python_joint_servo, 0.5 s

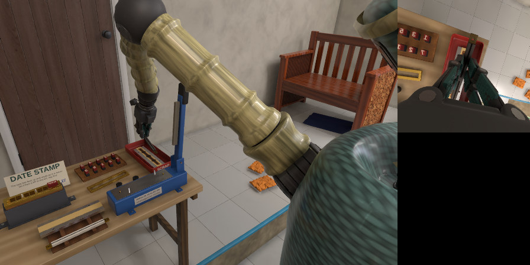R joints 135 18 -64 104 67 -32 131, 468 -867 130, 18 -32 -93, -87 -49 0, 13. Torso joints 583. Base. Camera 415 259 695, -16 -87 -46, -98 18 0
arm.servo_j([2.356, 0.312, -1.110, 1.814, 1.164, -0.567, 2.288])
arm.gripper.move(0.013)
torso.move(0.583)
base.move(0.000, 0.000, 0.000)

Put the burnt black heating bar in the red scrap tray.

arm.servo_j([2.291, 0.325, -1.120, 1.764, 1.098, -0.668, 2.371])
arm.gripper.move(0.008)
